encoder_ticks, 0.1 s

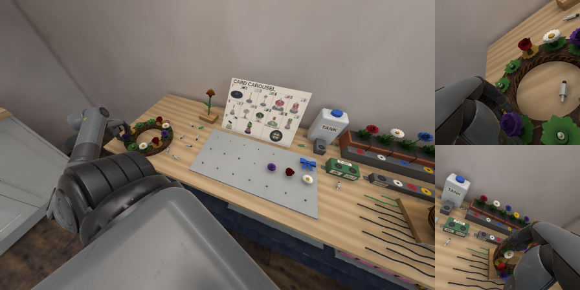R joints 29 79 2 127 74 -93 43, 519 -312 419, 0 0 -100, 100 0 0, 96, tips 17 -13 122, 29 106 123, 6 107 125, -18 107 121. L joints -31 39 59 79 62 -63 -27, 134 801 74, -1 1 -100, -81 -58 0, 35, tips 16 -22 123, 26 -73 124, 6 -72 124, -13 -42 57. Torso joints 718. Base. Head 45 50. Camera 104 54 649, 46 46 -76, 71 -71 0
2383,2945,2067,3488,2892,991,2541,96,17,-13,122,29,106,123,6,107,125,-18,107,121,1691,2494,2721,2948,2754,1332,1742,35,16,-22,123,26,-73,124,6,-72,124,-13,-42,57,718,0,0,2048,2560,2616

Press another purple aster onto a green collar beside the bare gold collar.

2386,2945,2064,3488,2892,990,2542,96,17,-13,122,29,106,124,6,107,125,-18,107,121,1694,2493,2718,2942,2754,1336,1738,19,20,-46,116,25,-61,122,6,-62,121,-13,-42,57,718,0,0,2048,2559,2616
